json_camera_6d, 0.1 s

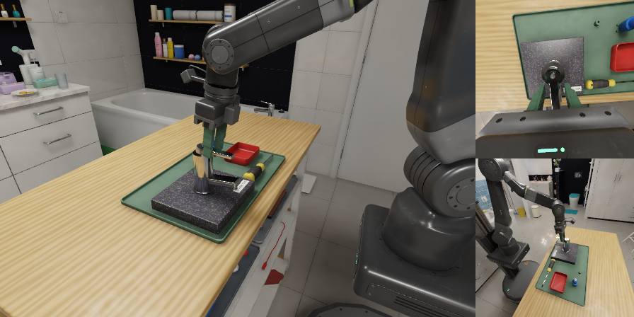R -56 -24 605, -15 84 52, 45 -41 79, 38. Base. Camera 419, 3 -88 -47
{"arm": {"position": [-0.056, -0.024, 0.605], "rotation": [-0.878, -0.357, 0.319, 0.453, -0.407, 0.793], "gripper": 0.038}, "base": [0.000, 0.000, 0.000]}

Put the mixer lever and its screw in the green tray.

{"arm": {"position": [-0.056, -0.025, 0.604], "rotation": [-0.878, -0.359, 0.317, 0.453, -0.409, 0.792], "gripper": 0.000}, "base": [0.000, 0.000, 0.000]}
